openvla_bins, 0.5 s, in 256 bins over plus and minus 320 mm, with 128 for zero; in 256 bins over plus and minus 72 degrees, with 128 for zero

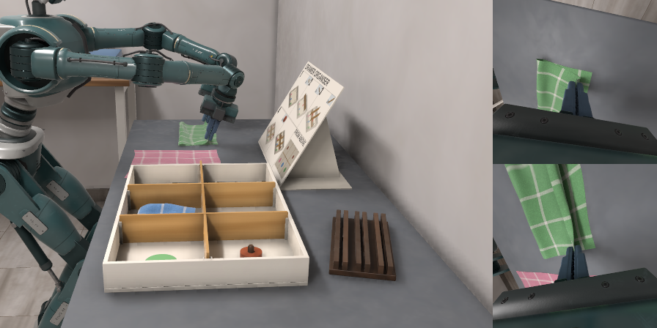R -118 -90 1798, -36 84 41, 93 30 19, 2. L -143 -161 2002, -35 92 15, 93 32 20, 2. Base. Camera 1321, 2 -95 -32

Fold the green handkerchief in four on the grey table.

129 129 128 128 128 128 0 129 129 129 128 128 128 0 128 128 128
